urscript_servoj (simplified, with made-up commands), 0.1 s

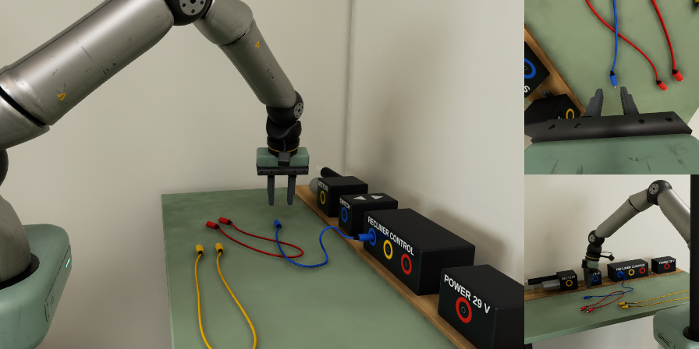R joints -5 48 32 88 -17 41 -43, 571 312 852, 4 25 -97, -99 15 0, 32. Torso joints 476. Camera 296 -704 1160, 22 95 -23, 98 -22 0
servoj([-0.0810, 0.8296, 0.5650, 1.5442, -0.2962, 0.7184, -0.7587])
rq_move(182)
set_torso([0.476])

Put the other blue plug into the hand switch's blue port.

servoj([-0.0832, 0.8618, 0.5857, 1.5251, -0.3162, 0.7324, -0.8254])
